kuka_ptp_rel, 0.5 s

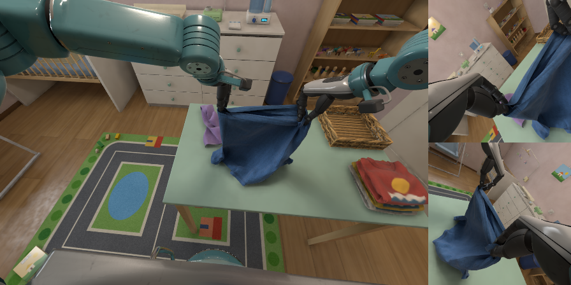R joints 87 61 -72 116 79 -65 17, 485 -208 1065, 0 0 -100, 78 62 0, 0, tips 15 38 126, 21 52 126, 4 54 127. L joints 114 20 -105 103 68 -66 78, 520 19 1064, 0 -1 -100, -98 22 0, 0, tips 15 -40 125, 22 -53 126, 5 -51 126. Torso joints 328. Base. Camera 138 9 1377, 61 5 -79, 9 -100 0

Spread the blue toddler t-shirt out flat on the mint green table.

R: PTP_REL {A1 0.08, A2 -0.57, A3 -0.11, A4 -0.41, A5 -0.18, A6 -0.19, A7 0.12}
L: PTP_REL {A1 -0.14, A2 0.23, A3 -0.02, A4 -0.28, A5 0.09, A6 0.28, A7 -0.42}
SET_base({forward -70.8, left -93.8, turn_left 0.00})
